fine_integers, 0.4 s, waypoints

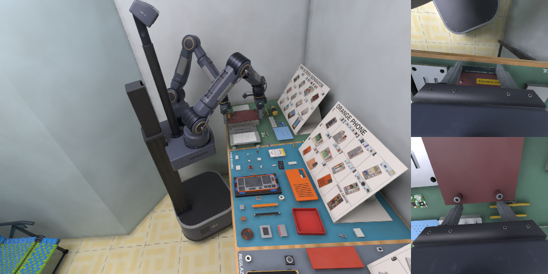R 526 -83 50, 1 -1 -100, 42 91 0, 72. L 318 13 49, -3 0 -100, 42 91 -1, 72. Base. Camera -136 -1088 766, 21 79 -57, 91 -37 -19
52644,-8300,4955,6682,30603,-109,7183,31764,1346,4907,-6621,-30372,59,7214,0,0,0

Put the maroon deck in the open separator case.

51974,-7879,4277,6808,30805,-122,7171,32494,944,4625,-6708,-30694,25,7200,29,53,1
